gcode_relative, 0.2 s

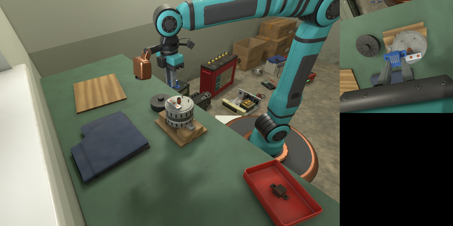R 445 -390 1019, 0 -1 -100, 34 94 -1, 23. Base. Camera 959 -13 1391, -61 -47 -64, -57 82 -7

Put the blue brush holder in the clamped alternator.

G91 G1 X-1.5 Y26.9 Z-12.5 A0.0 B0.0 C0.0 S0.0
